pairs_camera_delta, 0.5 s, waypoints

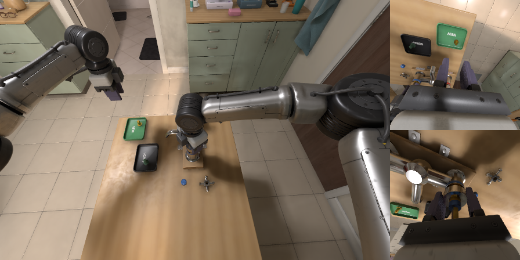R -9 50 537, 1 56 83, 60 66 -45, 44. L -280 -129 542, 0 55 83, -7 -83 55, 26. Base. Camera 587, 0 -56 -83

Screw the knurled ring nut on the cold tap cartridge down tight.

R: position x=+0 y=+1 z=+0 rotation rx=-0.1 ry=-0.4 rz=-0.5 grip=+15 | L: position x=+0 y=+0 z=+0 | base forward=+0 left=+0 turn_left=+0.0
